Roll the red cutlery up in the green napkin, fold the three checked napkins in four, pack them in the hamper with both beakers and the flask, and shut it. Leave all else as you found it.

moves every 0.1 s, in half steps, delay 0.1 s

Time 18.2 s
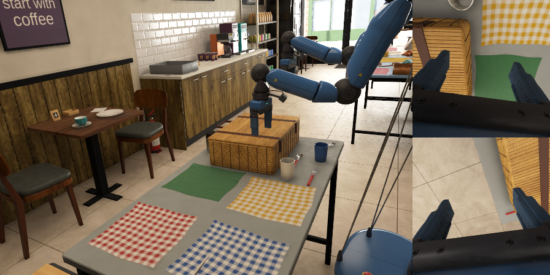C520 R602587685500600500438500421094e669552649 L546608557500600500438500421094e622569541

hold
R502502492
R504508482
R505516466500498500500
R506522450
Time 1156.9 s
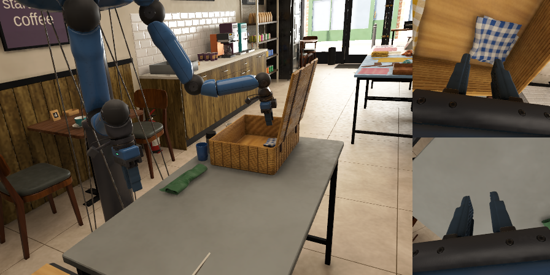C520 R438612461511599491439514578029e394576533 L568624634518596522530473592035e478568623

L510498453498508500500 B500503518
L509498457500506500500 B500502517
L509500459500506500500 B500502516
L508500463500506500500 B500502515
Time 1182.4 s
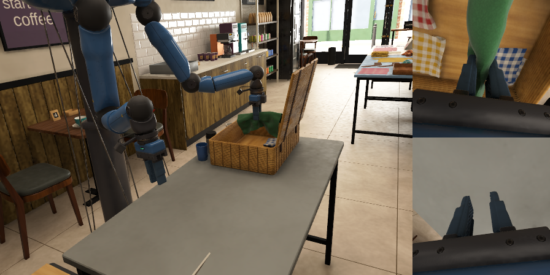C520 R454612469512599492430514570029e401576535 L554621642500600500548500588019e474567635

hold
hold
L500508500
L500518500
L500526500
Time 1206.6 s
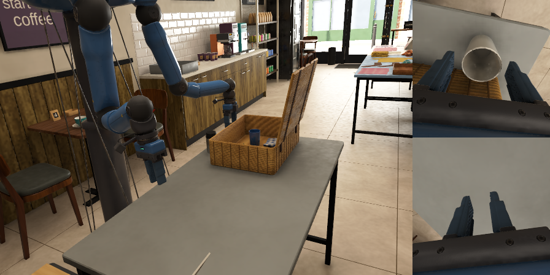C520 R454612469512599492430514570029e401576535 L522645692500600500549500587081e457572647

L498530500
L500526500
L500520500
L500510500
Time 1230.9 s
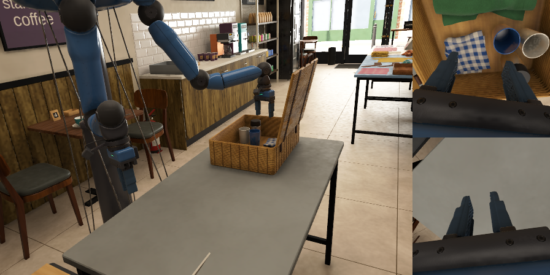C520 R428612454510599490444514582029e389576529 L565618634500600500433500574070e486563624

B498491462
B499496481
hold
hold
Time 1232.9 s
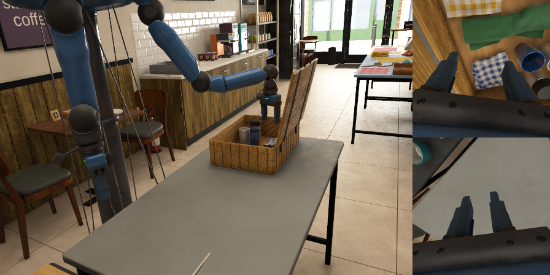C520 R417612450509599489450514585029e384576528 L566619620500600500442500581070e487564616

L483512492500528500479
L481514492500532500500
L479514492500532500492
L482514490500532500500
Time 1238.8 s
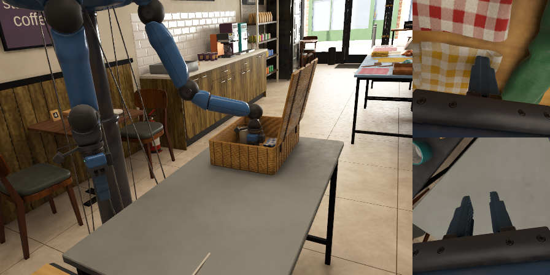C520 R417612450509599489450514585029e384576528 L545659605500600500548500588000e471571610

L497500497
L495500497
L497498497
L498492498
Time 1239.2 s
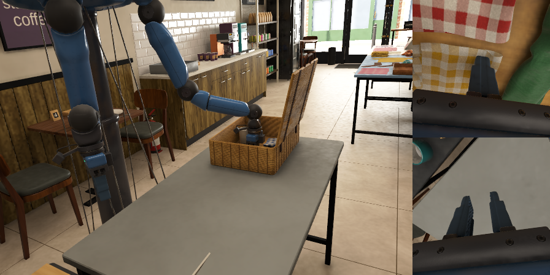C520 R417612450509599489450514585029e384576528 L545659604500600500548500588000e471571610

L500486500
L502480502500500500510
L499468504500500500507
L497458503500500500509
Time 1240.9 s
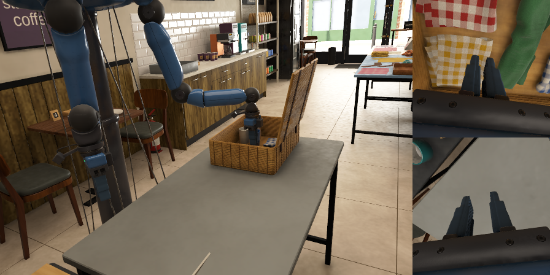C520 R417612450509599489450514585029e384576528 L544639606503600499553499585010e463574611

L504436511495524487500
L503430513495528485503
L506428511495528483500
L510428510497528483500
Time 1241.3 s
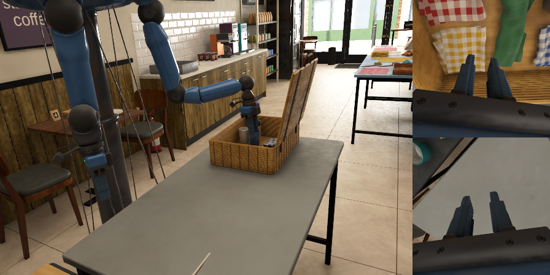C520 R417612450509599489450514585029e384576528 L545625609513599494568495573022e458575613

L514430509497528483500
L519434508500526482504
L523438505502526482500
L527438506504526482500
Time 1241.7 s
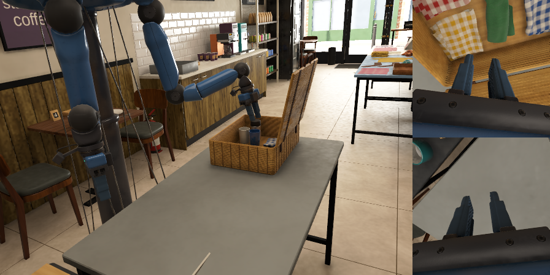C520 R417612450509599489450514585029e384576528 L549608611526596489582484555026e457575614

L527436506502526480500
L528438504502526480500
L528438504504526480500
L526438503504526480503
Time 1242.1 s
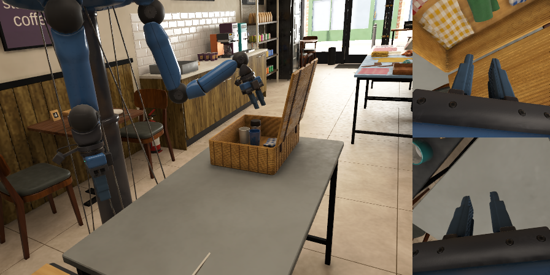C520 R417612450509599489450514585029e384576528 L555594612538591484588470537026e461574615

L526438503502526480500
L526438503502526480504
L526436503502526480500
L528436502504526480500
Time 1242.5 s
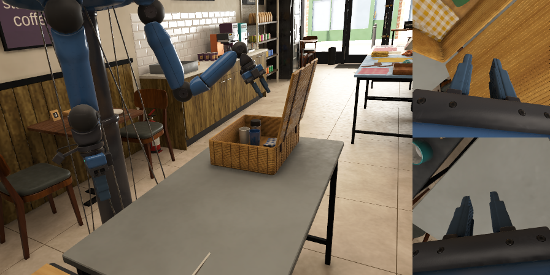C520 R417612450509599489450514585029e384576528 L560582612546586478588458521030e465573616

L530434502504526480500
L535430501506526481500
L541426498508526483500
L546424495509524486500
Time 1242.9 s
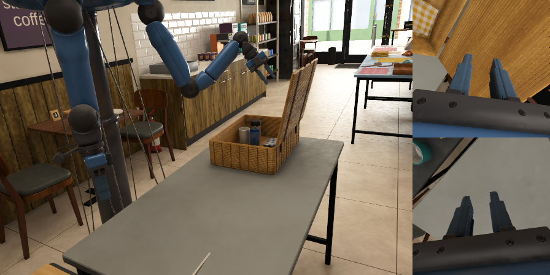C520 R417612450509599489450514585029e384576528 L567566613554580472583444501030e473570618

L548426496511522488500
L550428494513520488500
L550428494513518488500
L549430492512518490500
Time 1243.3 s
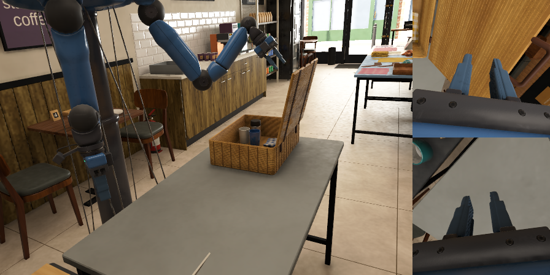C520 R417612450509599489450514585029e384576528 L580548611556577469575437480030e492560621

L549434490512518492500
L549440490511516494500
L548458486511512498500
L545476481508508502500
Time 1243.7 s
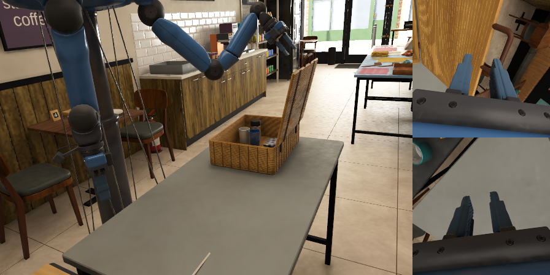C520 R417612450509599489450514585029e384576528 L589536609556577469570436467030e502552621

L539488480507504506500
L535492481507502506500
L528494483505502505500
L521496490503502505500
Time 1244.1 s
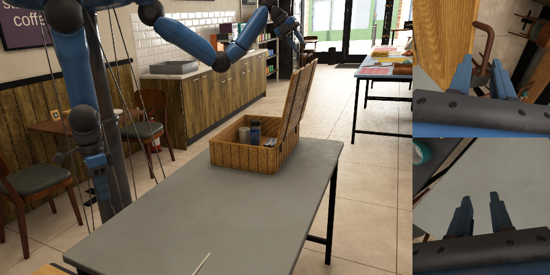C520 R417612450509599489450514585029e384576528 L598534605551581471571441461030e510543618

L511498494
hold
hold
hold
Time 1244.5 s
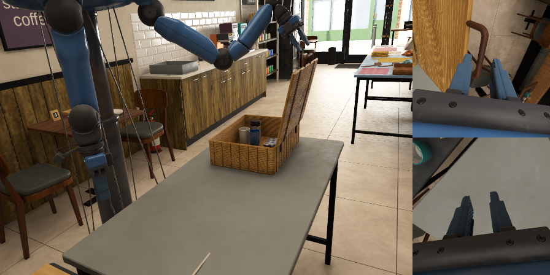C520 R417612450509599489450514585029e384576528 L600533604550582472572443460030e513540617

L505508497
L511518494
L514524493
L514526491
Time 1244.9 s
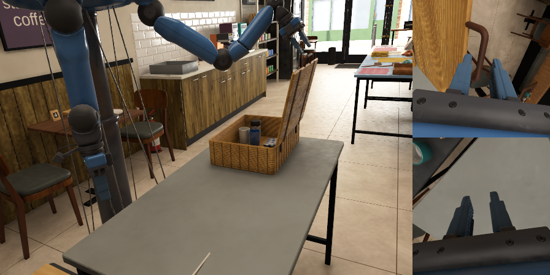C520 R417612450509599489450514585029e384576528 L602536603550582472572443460030e513540617

L516524491
L514524493
L512522492
L512518492
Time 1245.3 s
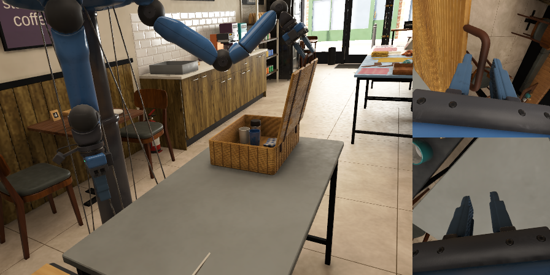C520 R417612450509599489450514585029e384576528 L606542601550582472572443460030e512541615

L507510495
hold
hold
L498498502500500500494
hold
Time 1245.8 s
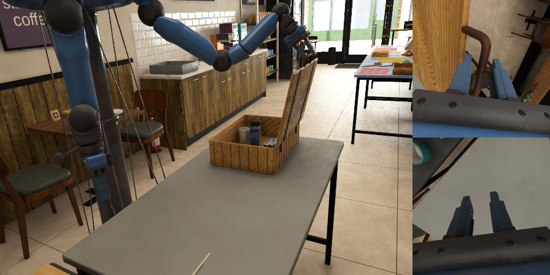C520 R417612450509599489450514585029e384576528 L607544600550582472572443460030e512542615

hold
hold
hold
L500500500500500500496
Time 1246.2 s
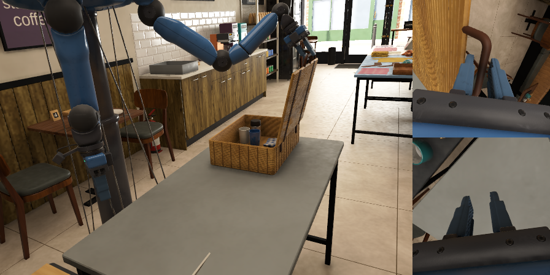C520 R417612450509599489450514585029e384576528 L606544600550582472572443460024e512542615

hold
L500498500
hold
hold
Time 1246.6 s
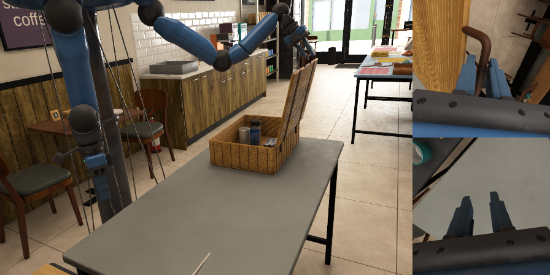C520 R417612450509599489450514585029e384576528 L607544600550582472572443460020e512541615

hold
L500500500500500500494
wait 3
L498498500500500500495
hold
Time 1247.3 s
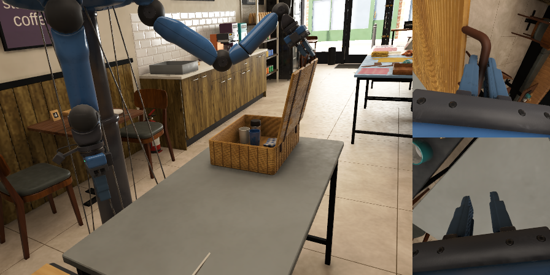C520 R417612450509599489450514585029e384576528 L607544600550582472572443460014e512541615

L500500500500500500496
hold
hold
hold
L498498502
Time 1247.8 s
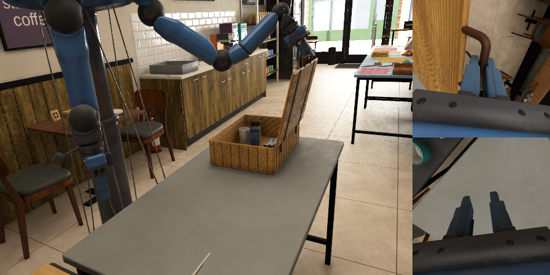C520 R417612450509599489450514585029e384576528 L607544600550582472572443460012e512541615

L496498501500498498500
L493498505
L489496506498500498500
L484496507498500498500
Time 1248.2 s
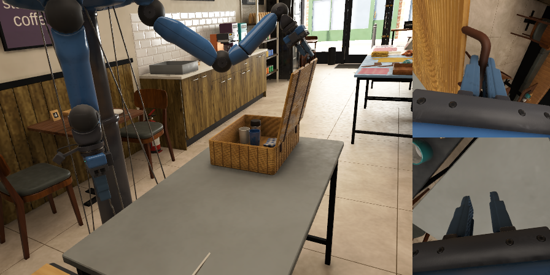C520 R417612450509599489450514585029e384576528 L606543601551581472571442460012e511542615

L484496509498500498500
L479496510498500498500
L477496512497500497500
L475496513497500495500
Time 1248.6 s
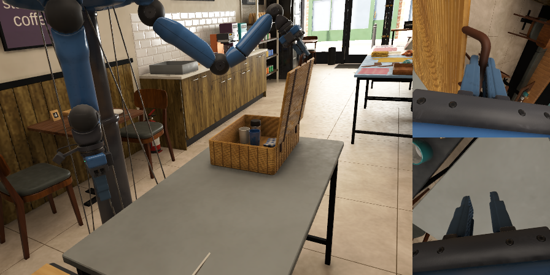C520 R417612450509599489450514585029e384576528 L601542603554579470569439461012e508546617

L472496515497500495500
L470496516497500495500
L468496518497500495500
L463498519497500495500
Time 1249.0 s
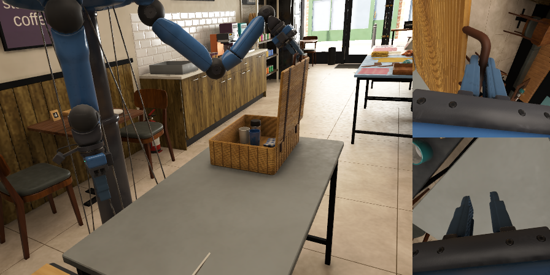C520 R417612450509599489450514585029e384576528 L596542606557576468566435463012e504550619

L463498521497500495500
L461500522495500493500
L458502524495498493500
L456504525495500493500
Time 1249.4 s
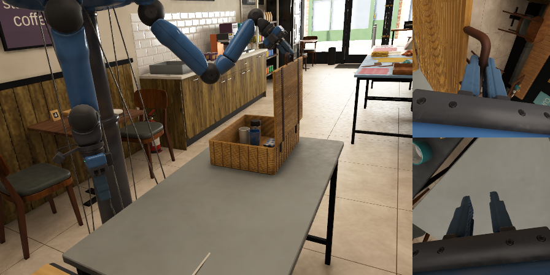C520 R417612450509599489450514585029e384576528 L587541611561571466562430465012e497556622

L456504525495500493500
L456508525497500493500
L453510527497500495500
L451512528497500497500
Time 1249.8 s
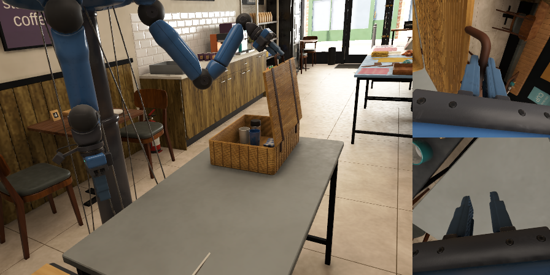C520 R417612450509599489450514585029e384576528 L577542616565566464558425467012e488562624

L451514528498498498500
L451518528498498498500
L451520530498500498500
L451524530498500498500
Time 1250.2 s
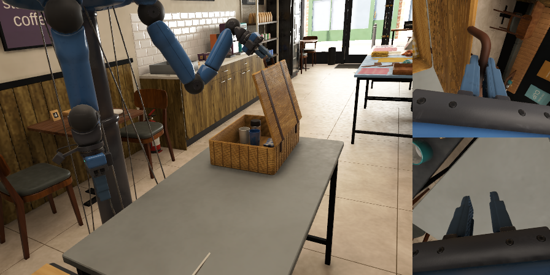C520 R417612450509599489450514585029e384576528 L566545623568564463555423469012e478567626

L451526530498500498500
L451528530498500498500
L453532529498500498500
L453534529
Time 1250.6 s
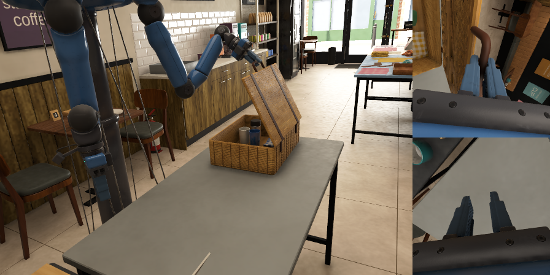C520 R417612450509599489450514585029e384576528 L554550629569561461553421470012e466572626

L453538531502498502500
L455540529503498505500
L455542529
L455544527501500504500
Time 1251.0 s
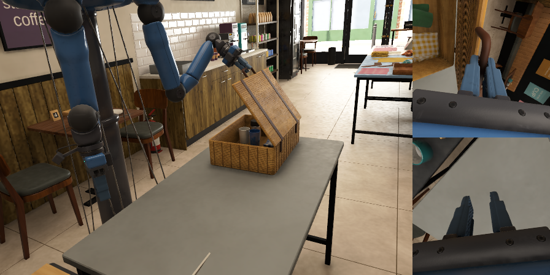C520 R417612450509599489450514585029e384576528 L543558635569562462554421470012e455575623

L457546528503500505500
L460550526503500507500
L462552527505500507500
L462552525506500509500
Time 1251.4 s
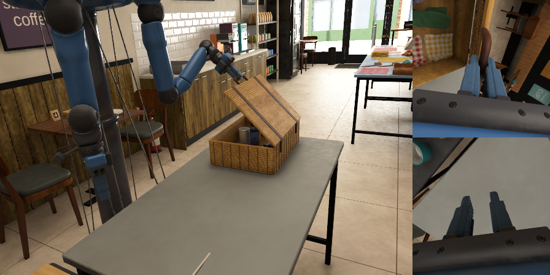C520 R417612450510599489450514585029e384576528 L532570641566565463557424469012e445576618

L464552523506500509500
L466554524506500509500
L469556522506500509500
L471556520507500508500
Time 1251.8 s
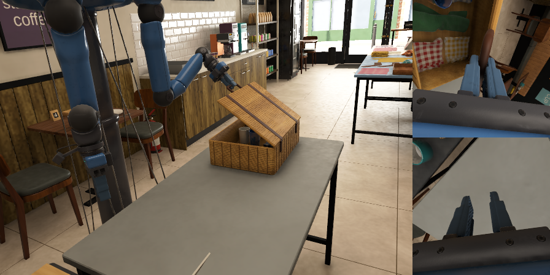C520 R417612450509599489450514585029e384576528 L525580645562570465561429467012e441577614

L473556521507500508500
L475554519507500508500
L478554518507500508500
L480552516507500508500
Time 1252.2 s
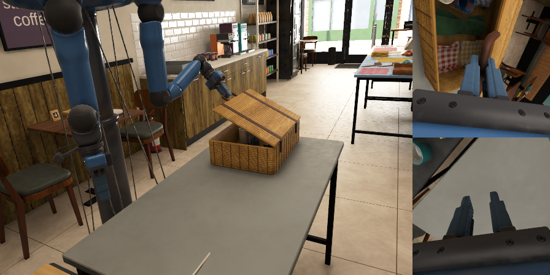C520 R417612450509599489450514585029e384576528 L519592648558574467565433465012e438577610

L481554514507500508500
L483552513507502508500
L485550511507502508500
L487548512507500506500
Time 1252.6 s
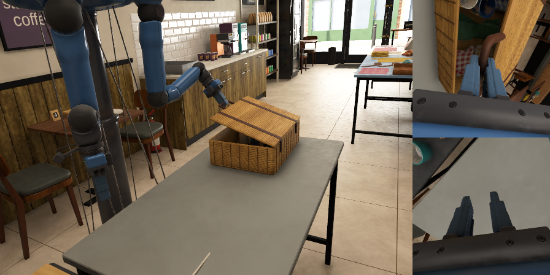C520 R417612450509599489450514585029e384576528 L514604651554579469569438463012e436576607

L490546510507500506500
L492544509505502505500
L492542509505502505500
L494540507505502505500
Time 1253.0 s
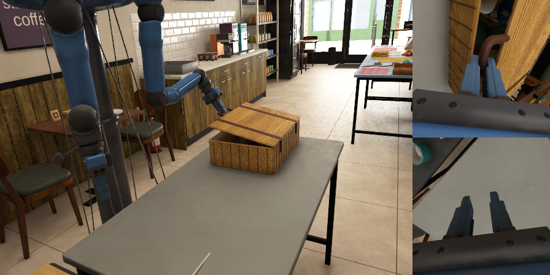C520 R417612450509599489450514585029e384576528 L512614652550582471572442461012e435576606

L496538507505500505500
L497534505505500503500
L497532505505502503500
L497528503505502503500
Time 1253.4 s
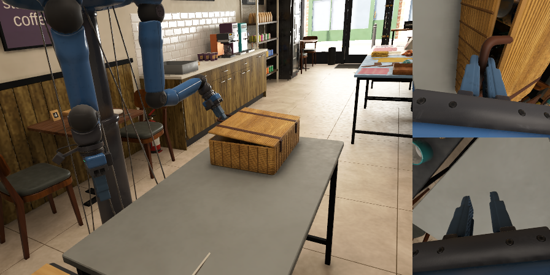C520 R417612450509599489450514585029e384576528 L510623653547584473574446460012e434576606

L499524504505502503500
L499522504
L499518504504502501500
L499514504
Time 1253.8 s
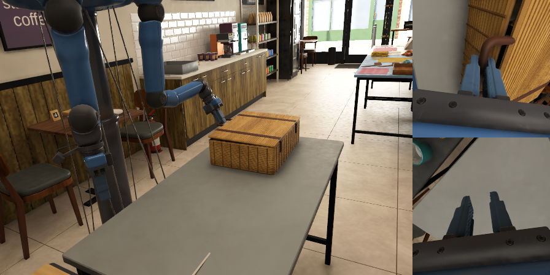C520 R417612450509599489450514585029e384576528 L510629653545586474575448459012e434576606

L502510502504502501500
L502506502
L502504502
hold
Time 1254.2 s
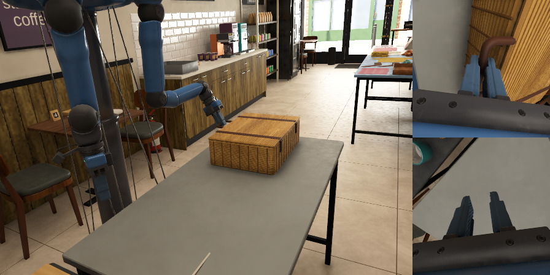C520 R417612450509599489450514585029e384576528 L510631653544586475576449459012e434576606

hold
hold
L502502502502502500510
L502502502502502500506
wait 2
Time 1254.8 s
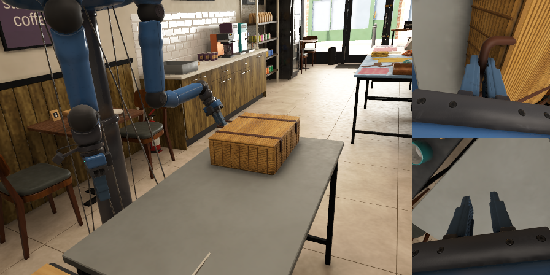C520 R417612450509599489450514585029e384576528 L510631653544586475576449459012e434576606

hold
L498498500
L498498500502500500514
hold
